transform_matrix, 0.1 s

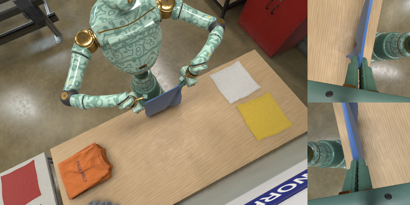R 401 -114 1222, -7 40 -91, 100 -2 -8, 2. L 398 144 1220, -9 -39 -92, -100 1 9, 5. Base. Camera 795 -138 2189, -36 8 -93, 44 89 -9
right matrix: 0.049 0.996 -0.070 0.401 0.916 -0.017 0.402 -0.114 0.399 -0.083 -0.913 1.222; gripper: 0.002
left matrix: 0.024 -0.996 -0.090 0.398 -0.921 0.014 -0.389 0.144 0.389 0.093 -0.917 1.220; gripper: 0.005
base: 0.000 0.000 0.000

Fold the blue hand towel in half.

right matrix: 0.051 0.997 -0.065 0.419 0.933 -0.024 0.360 -0.125 0.357 -0.079 -0.931 1.209; gripper: 0.001
left matrix: 0.029 -0.996 -0.085 0.416 -0.934 0.003 -0.356 0.154 0.355 0.090 -0.930 1.208; gripper: 0.000
